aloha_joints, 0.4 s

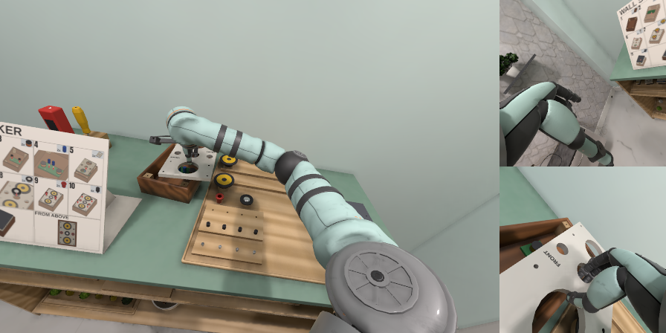R joints 73 55 -44 91 82 -121 121, 640 -284 140, 0 0 -100, 77 -64 0, 21, tips 14 23 104, 18 56 105, 4 58 105. L joints 57 127 -36 114 113 -58 53, 481 452 317, 13 3 -99, -97 -20 -14, 61, tips 13 11 103, 13 -89 104, 5 -37 63. Torso joints 162. Base. Head -43 29. Camera 184 -62 527, 51 -60 -62, -66 -73 16
[0.994, 2.215, -0.624, 1.988, 1.978, -1.021, 0.923, 0.76, 0.013, 0.011, 0.103, 0.013, -0.089, 0.104, 0.005, -0.037, 0.063, 1.281, 0.966, -0.774, 1.586, 1.432, -2.111, 2.104, 0.27, 0.014, 0.023, 0.104, 0.018, 0.056, 0.105, 0.004, 0.058, 0.105, 0.162, 0.000, 0.000, 0.000, -0.749, 0.501]

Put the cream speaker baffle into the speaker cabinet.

[0.997, 2.219, -0.627, 1.990, 1.980, -1.018, 0.922, 0.76, 0.013, 0.011, 0.103, 0.014, -0.089, 0.104, 0.006, -0.036, 0.063, 1.371, 0.774, -0.863, 1.379, 1.418, -2.226, 2.356, 0.08, 0.017, 0.049, 0.093, 0.017, 0.038, 0.099, 0.004, 0.048, 0.101, 0.162, 0.000, 0.000, 0.000, -0.747, 0.501]
